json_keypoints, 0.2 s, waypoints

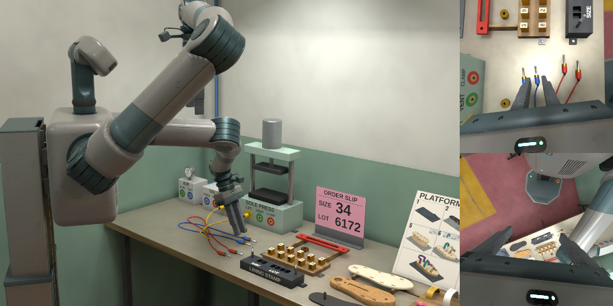R 358 -58 602, 0 0 -100, 0 100 0, 128. L 600 327 54, 24 -27 -93, -75 -66 0, 29. Base. Camera 82 -1548 832, 24 94 -23, 97 -25 0
{"right": {"points": [358.0, -57.6, 722.2, 357.7, -131.5, 602.2, 357.6, 16.5, 602.3]}, "left": {"points": [570.7, 359.5, 166.0, 581.6, 310.4, 54.3, 618.2, 342.8, 54.3]}, "base": [0.0, 0.0, 0.000]}

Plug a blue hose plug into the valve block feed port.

{"right": {"points": [357.7, -57.6, 722.3, 357.5, -131.5, 602.2, 357.5, 16.5, 602.4]}, "left": {"points": [571.2, 358.7, 163.6, 582.0, 309.7, 51.9, 618.7, 342.0, 52.0]}, "base": [-0.2, -0.1, 0.000]}
